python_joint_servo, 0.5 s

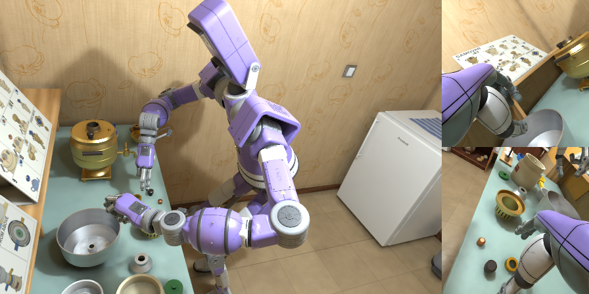R joints 66 44 -61 124 60 -63 -7, 382 -34 92, 0 0 -100, 29 96 0, 96, tips 15 -12 123, 24 106 124, 6 106 126, -10 41 66. L joints 48 78 -41 110 165 -16 -96, 509 233 201, 46 -45 -77, -54 54 -64, 34, tips 15 -23 124, 24 -71 125, 6 -71 125, -10 -40 66. Torso joints 420. Base. Camera 526 893 909, -35 -75 -56, -93 32 16
right.servo_j([1.151, 0.777, -1.059, 2.161, 1.041, -1.096, -0.116])
right.gripper.move(0.096)
right.move_thumb(0.015, -0.012, 0.123)
right.move_index(0.024, 0.106, 0.124)
right.move_middle(0.006, 0.106, 0.126)
right.move_ring(-0.010, 0.041, 0.066)
left.servo_j([0.831, 1.365, -0.711, 1.918, 2.876, -0.283, -1.682])
left.gripper.move(0.034)
left.move_thumb(0.015, -0.023, 0.124)
left.move_index(0.024, -0.071, 0.125)
left.move_middle(0.006, -0.071, 0.125)
left.move_ring(-0.010, -0.040, 0.066)
torso.move(0.420)
base.move(0.000, 0.000, 0.000)

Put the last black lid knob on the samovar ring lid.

right.servo_j([1.131, 0.775, -1.068, 2.142, 1.026, -1.074, -0.132])
right.gripper.move(0.069)
right.move_thumb(0.015, 0.007, 0.124)
right.move_index(0.024, 0.088, 0.125)
right.move_middle(0.006, 0.090, 0.125)
left.move_middle(0.007, -0.072, 0.125)
